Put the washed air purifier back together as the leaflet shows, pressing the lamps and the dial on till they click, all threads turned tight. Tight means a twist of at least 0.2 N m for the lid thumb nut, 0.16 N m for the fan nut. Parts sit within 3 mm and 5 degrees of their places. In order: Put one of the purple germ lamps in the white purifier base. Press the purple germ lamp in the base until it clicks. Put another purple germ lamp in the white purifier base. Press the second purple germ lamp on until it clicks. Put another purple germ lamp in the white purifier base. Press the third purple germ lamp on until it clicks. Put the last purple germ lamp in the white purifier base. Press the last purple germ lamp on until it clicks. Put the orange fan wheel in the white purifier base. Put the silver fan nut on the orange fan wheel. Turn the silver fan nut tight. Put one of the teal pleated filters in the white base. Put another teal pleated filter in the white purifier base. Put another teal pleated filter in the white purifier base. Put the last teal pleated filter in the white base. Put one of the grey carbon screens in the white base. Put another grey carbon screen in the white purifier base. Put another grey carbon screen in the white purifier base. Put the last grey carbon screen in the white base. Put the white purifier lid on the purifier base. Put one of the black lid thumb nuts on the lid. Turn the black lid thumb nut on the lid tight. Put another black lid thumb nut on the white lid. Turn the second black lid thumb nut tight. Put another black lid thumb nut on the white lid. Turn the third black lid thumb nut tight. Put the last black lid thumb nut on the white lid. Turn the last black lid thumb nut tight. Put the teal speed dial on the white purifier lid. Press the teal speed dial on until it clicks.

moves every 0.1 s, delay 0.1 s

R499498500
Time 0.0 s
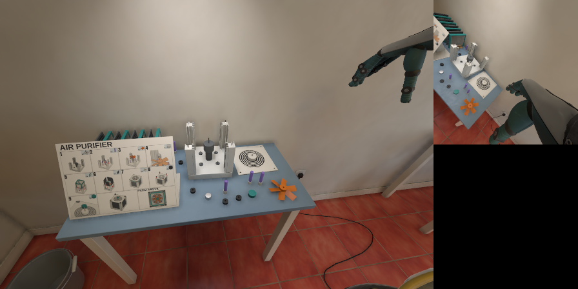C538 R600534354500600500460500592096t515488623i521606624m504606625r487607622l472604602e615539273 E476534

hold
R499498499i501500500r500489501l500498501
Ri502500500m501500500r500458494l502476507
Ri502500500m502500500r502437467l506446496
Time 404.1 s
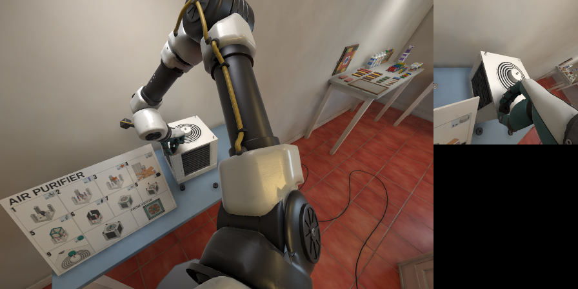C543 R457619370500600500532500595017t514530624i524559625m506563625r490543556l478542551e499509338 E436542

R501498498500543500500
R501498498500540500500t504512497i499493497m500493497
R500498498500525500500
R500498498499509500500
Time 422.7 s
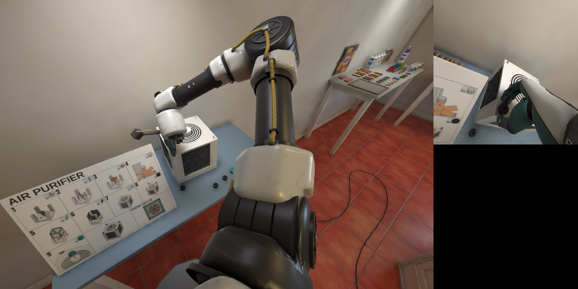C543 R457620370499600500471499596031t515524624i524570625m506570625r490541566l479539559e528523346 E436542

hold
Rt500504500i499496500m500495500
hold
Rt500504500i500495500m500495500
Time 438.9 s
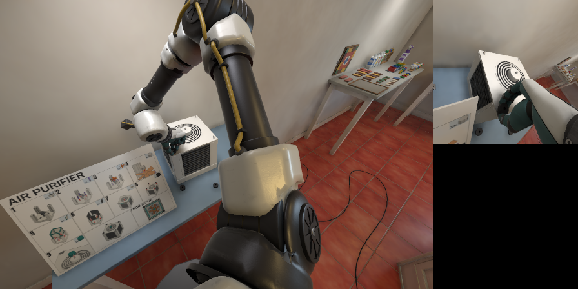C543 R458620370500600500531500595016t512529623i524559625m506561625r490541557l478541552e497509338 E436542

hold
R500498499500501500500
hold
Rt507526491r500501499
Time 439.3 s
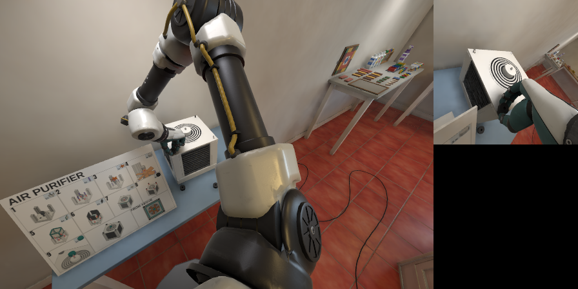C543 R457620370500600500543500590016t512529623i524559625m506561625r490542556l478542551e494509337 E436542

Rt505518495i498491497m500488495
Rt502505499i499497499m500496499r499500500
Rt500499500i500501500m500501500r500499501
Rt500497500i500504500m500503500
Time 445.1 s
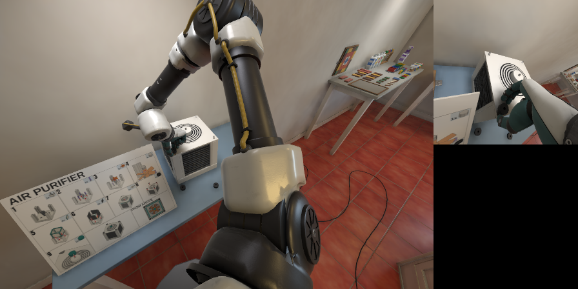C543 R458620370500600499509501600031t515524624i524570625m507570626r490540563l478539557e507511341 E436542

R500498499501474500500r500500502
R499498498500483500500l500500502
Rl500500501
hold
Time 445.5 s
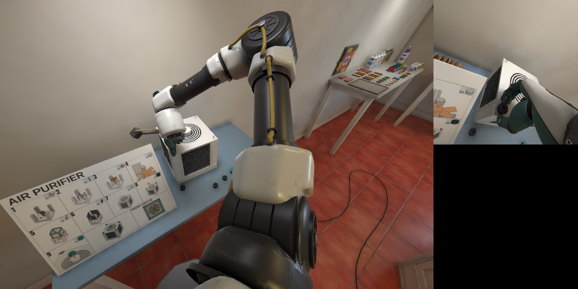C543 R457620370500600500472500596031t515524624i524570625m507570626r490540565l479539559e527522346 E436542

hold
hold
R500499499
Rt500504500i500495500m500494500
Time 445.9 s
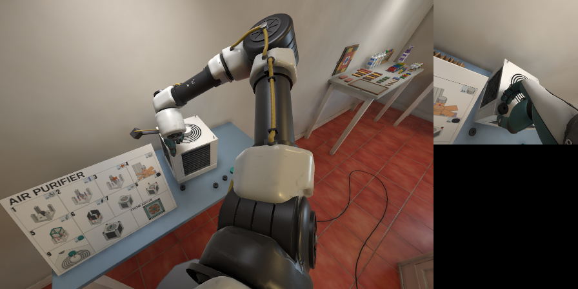C543 R457620370500600500472500596031t515524624i524570625m507570626r490540566l479539560e527522346 E436542

hold
Rt500504500i500495500m500494500
Rt500504500i499495500m500494500
Rt500499500i500495500m500494500
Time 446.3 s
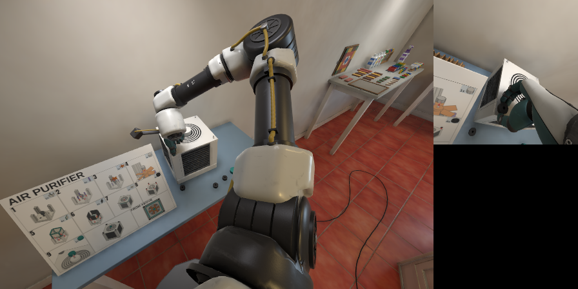C543 R457620370500600500472500596022t515527624i524565625m507564626r490540566l479539560e527522346 E436542

Ri500495500m500499500
Rt501510497i499496498m499495497l500500499
Rt502523493i498492497m499491495r500500497l500500498
Rt502524493i498490496m499489495l501500497
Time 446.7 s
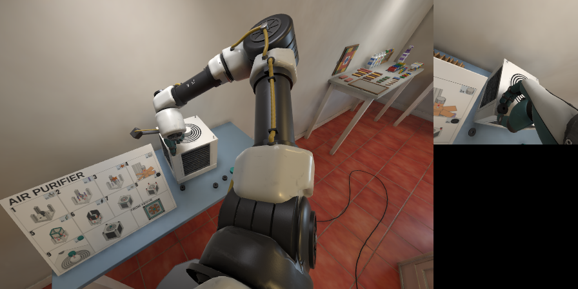C543 R457620370500600500472500596019t515527624i524562626m506561626r490540566l479539559e527522346 E436542

Rt502520494m500491496r500500497
Rm500490496r500500497l501501497
Rr500500497
R499498499500502500500t503520493i498489496r500500497l500500498
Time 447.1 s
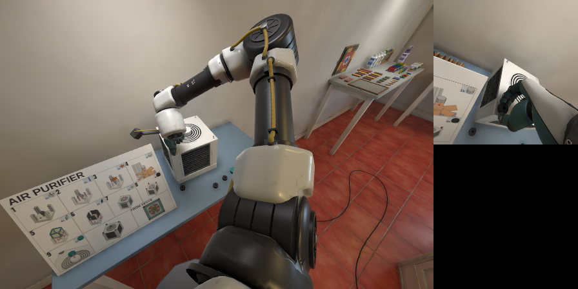C543 R457620370500600500472500596017t514530624i524562625m506560625r490540562l479539556e527522346 E436542

R499498499500508500500t503521493r500500497l500500498
R499498499500515500500m499489495l500500498
R499498499501522500500t503523492i498488496r500501498l500501498
R499498499501526500500t505526491i498487496m499487494
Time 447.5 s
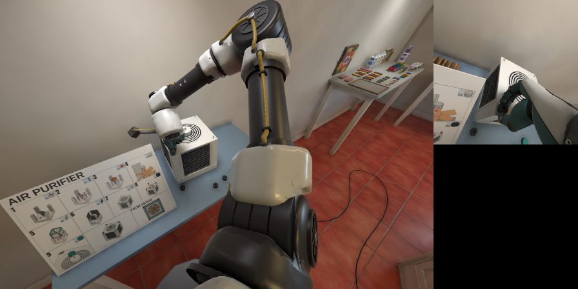C543 R457620370500600499483501599016t513529624i524561625m506561625r491540559l479540553e519516344 E436542

R500498499500528500500t507528489i498487495m499486493r499501499l500501499
R500498499500528500500r499501499l500501499
R501498499500528500500t510528489m499485493
R500498498500523500500i497489496r500501499l500501499
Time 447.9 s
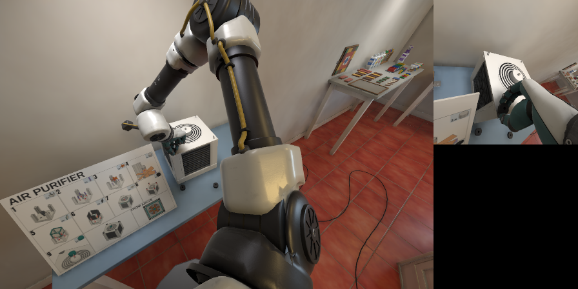C543 R457620370500600500523500597015t510530624i524560625m506561625r490541557l478541552e500509339 E436542

R500498498500512500500
R501498499500499500500t512528490r500502499
hold
Rt513528489i498488495
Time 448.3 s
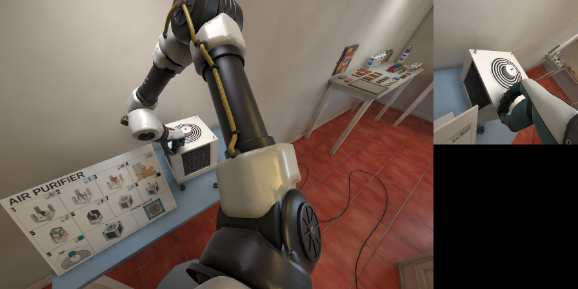C543 R458620370500600500541500591015t509530623i524560625m506561625r490542556l478542551e495509337 E436542

hold
hold
R500498499500510500500t513528489
R500498499500518500500
R500498499500514500500
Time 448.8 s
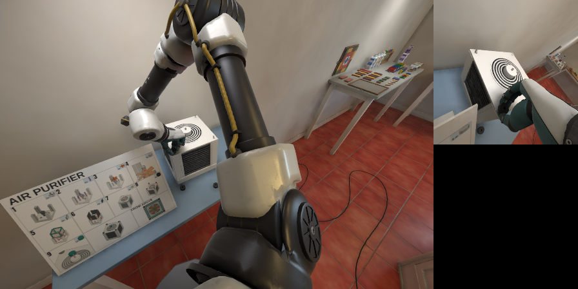C543 R457620370500600500544500590015t510530624i524560625m506561625r490543556l478542551e494509337 E436542

Rt515528489
hold
hold
R500498499501508500500
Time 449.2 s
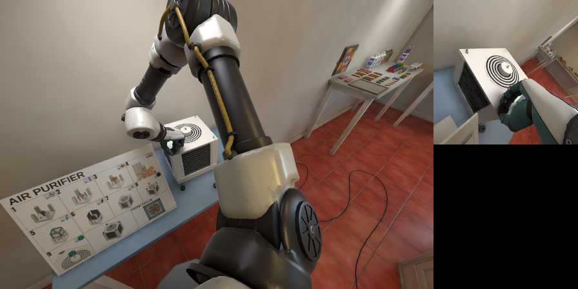C543 R458620370500600500554500584016t510530624i524560625m506561625r490543556l478542551e492510337 E436542

R500498499501513500500
R500498499500510500500t516529488
hold
hold
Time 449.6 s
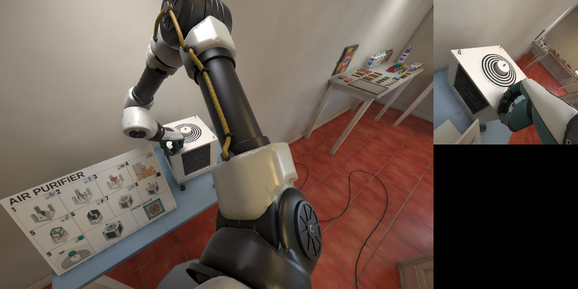C543 R458620370500600500563500578015t510530624i524560625m506561625r490543556l478542551e490511336 E436542

Rt513522493i497490497m500488495
Rt505508498i499497499m500496498
Rt500499500i500501500m500501500
Rt500497500i500503500m500503500
Rt501495500i500505500m500505500
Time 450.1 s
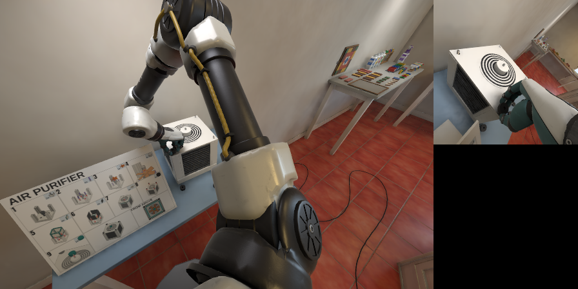C543 R458620370500600500564500577018t509529624i524561625m506562626r490543556l478542551e490511336 E436542

Rt504488500i500514500m500514499r500498504l500498504
R500499498t505489500i500511500m500511499r500499503l500499503
Rt504494501m500507500r500498507l501498506
Rt502500500r500499504l501500503
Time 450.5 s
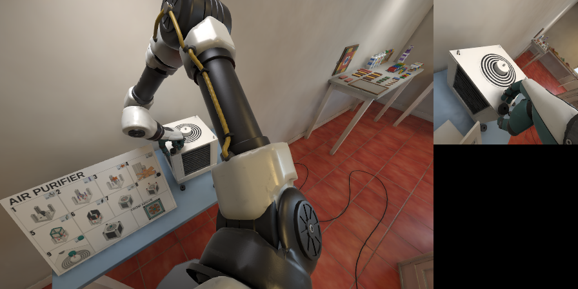C543 R457620370500600500564500577040t513518624i524573625m506574625r490542559l478540553e489511336 E436542

Rt501502500m501500500r500500504l500500503
Rr500500502l500500502
Rr500500502
Rr500500502
Rr500500502l501500501
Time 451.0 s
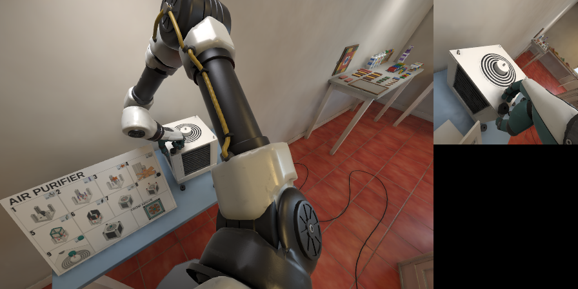C543 R457620370500600500564500577041t515518624i524575625m507575625r490541565l478540558e489511336 E436542

R501497499r500499501
R501492499
R501485498l500499501
R501474497
R503464494
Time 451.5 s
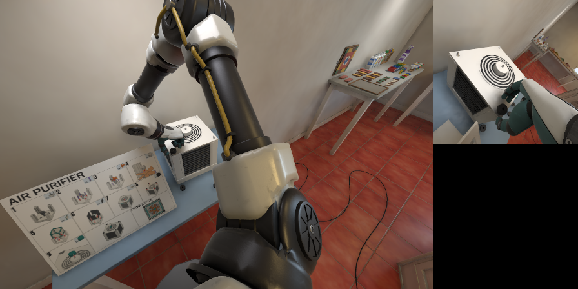C543 R458617370500600500564500577041t515518624i524575625m507575625r490540566l479539559e491509336 E436542

R508459486
R513460478
R515462474
R513467476
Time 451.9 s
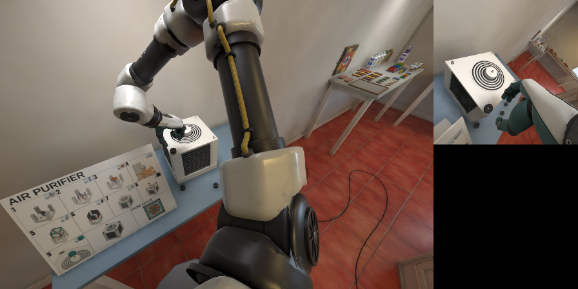C543 R461601365500600500564500577041t515518624i524575625m507575625r490540566l479539560e503501333 E436542

R509476482
R506484489
R503492494
hold
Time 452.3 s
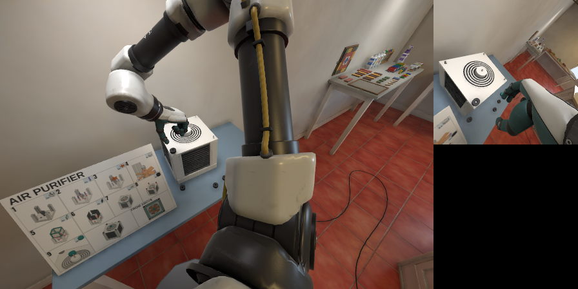C543 R465591357500600500564500577041t515518624i524575625m507575625r490540566l479539560e511496329 E436542

hold
hold
R499498499
R499498499500501501500
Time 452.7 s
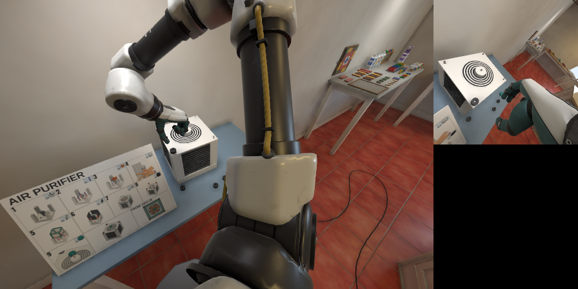C543 R465590357500600500564500577041t515518624i524575625m507575625r490540566l479539560e512495329 E436542

R499498498501503503500
R498498497501505504500
R497499497501507505500
R496498497501510507500
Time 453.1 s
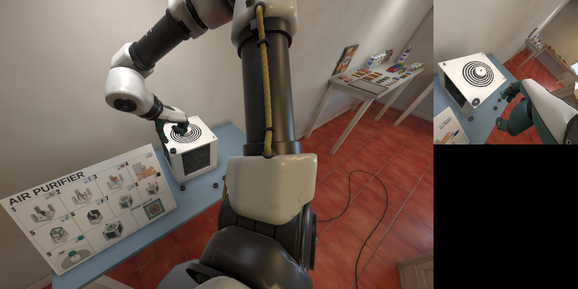C543 R464590357496600501567502574041t515518624i524575625m507575625r490540566l479539560e512495329 E436542

R495498496501512509500
R495498496501514511500
R495497495500516512500
R494496495500518513500
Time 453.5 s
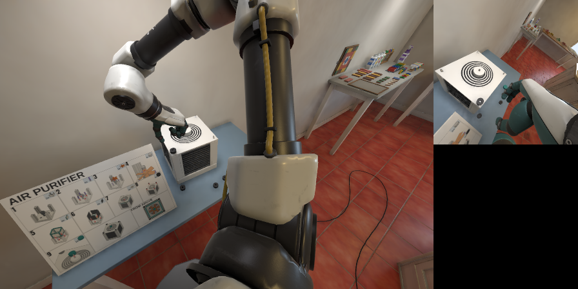C543 R462590356484599504579510561041t515518624i524575625m507575625r490540566l479539560e514496330 E436542

R493496495500520513500
R493496494500522514500
R492495494500525515500
R493495494499527515500
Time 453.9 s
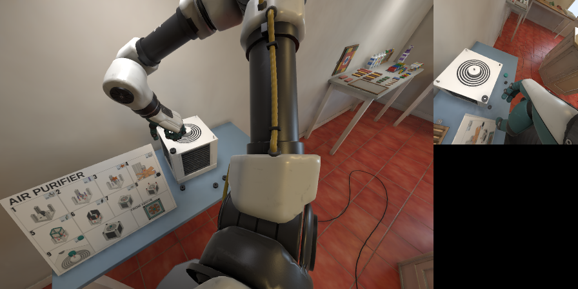C543 R458589354467594512589527536041t515518624i524575625m507575625r490540566l479539560e517497331 E436542

R493494494498528514500
R493494494497529514500
R493493493497531514500
R494492492496532514500
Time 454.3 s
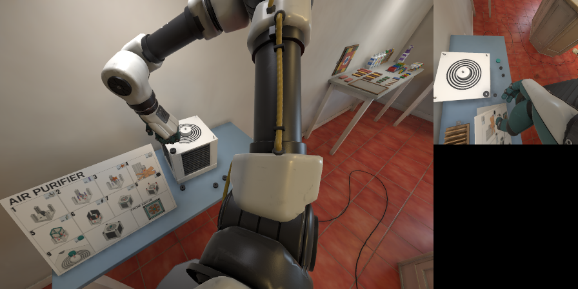C543 R455587353456586526588547496041t515518624i524575625m507575625r490540566l479539560e521499332 E436542

R494492492495533513500
R494492491493534513500
R494492490492534512500
R495491490491534511500
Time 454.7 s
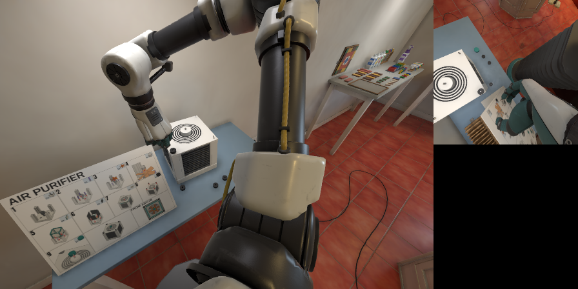C543 R452584350456579542564560453041t515518624i524575625m507575625r490540566l479539560e525501334 E436542

R495491489490534509500
R494490488489534508500
R494490488488533508500
R494489488487532507500
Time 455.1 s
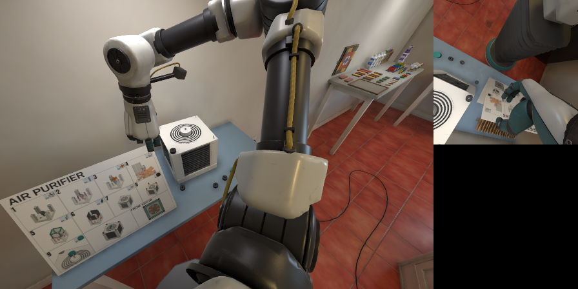C543 R450580346469581550522557421041t515518624i524575625m507575625r490540566l479539560e529504335 E436542

R494489487487532506500
R494489487486530504500
R494488487486528504500
R493488488485527503500
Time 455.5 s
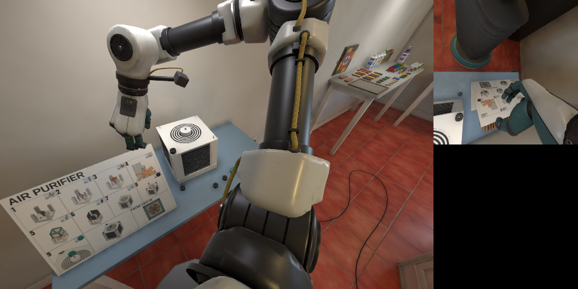C543 R448577341485588544477540411041t515518624i524575625m507575625r490540566l479539560e533507336 E436542

R493488489485525502500
R493488490486523502500
R494488490487520501500
R494488490487518501500
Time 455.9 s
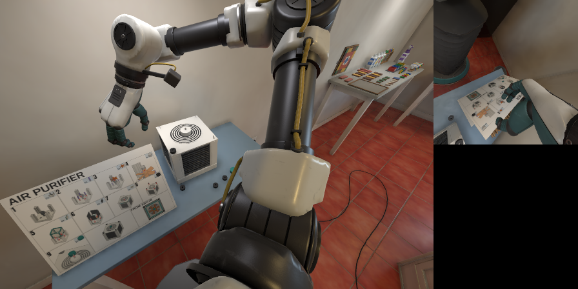C543 R446572336495596527443520420041t515518624i524575625m507575625r490540566l479539560e535510338 E436542

R495489491488516501500
R495490493490514500500
R496491494491512500500
R496492495492510500500
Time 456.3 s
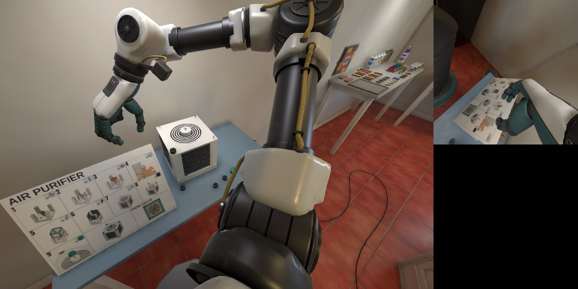C543 R444568332499599510425506434041t515518624i524575625m507575625r490540566l479539560e537512338 E436542

R497493495494507500500
R498495497496505500500
R498497497498503500500
R499498498
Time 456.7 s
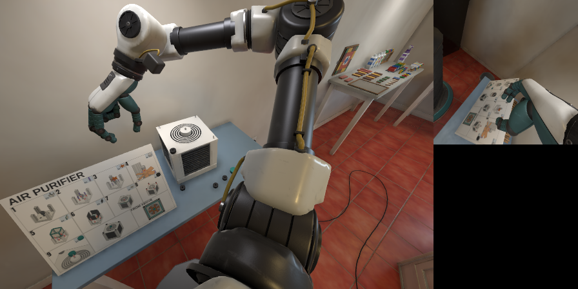C543 R443566331500600501418500443041t515518624i524575625m507575625r490540566l479539560e538513339 E436542

hold
R500498499500500500500
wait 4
R499498498
hold
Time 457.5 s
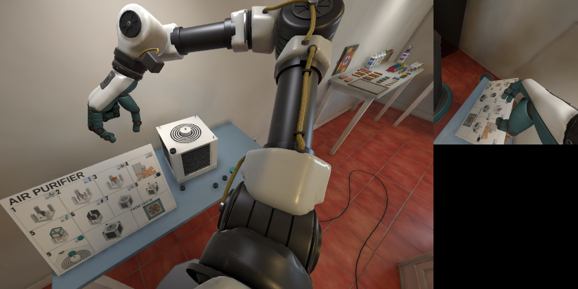C543 R443565330500600500417500444041t515518624i524575625m507575625r490540566l479539560e538513339 E436542

hold
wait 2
R498498498500499501500
R497497497500498503500
R496497497500498505500
